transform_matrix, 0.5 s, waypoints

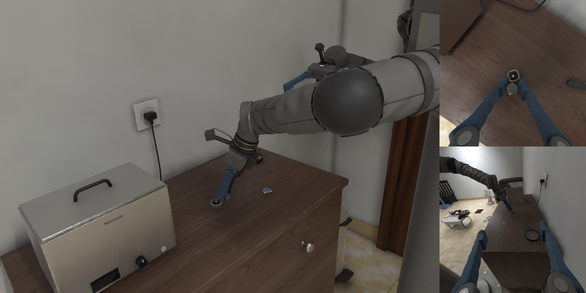R 373 -306 228, 56 78 -28, 82 -57 6, 124. L 621 87 53, 39 -10 -91, -26 -97 0, 24. Camera 484 880 553, 16 -90 -41, -99 -14 -8
right matrix: 0.117 0.819 0.562 0.373 0.265 -0.571 0.777 -0.306 0.957 0.058 -0.284 0.228; gripper: 0.124
left matrix: 0.883 -0.256 0.394 0.621 -0.234 -0.967 -0.104 0.087 0.408 -0.001 -0.913 0.053; gripper: 0.024

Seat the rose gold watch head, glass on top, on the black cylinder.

left matrix: 0.883 -0.256 0.394 0.642 -0.234 -0.967 -0.104 0.082 0.407 -0.001 -0.913 0.048; gripper: 0.020
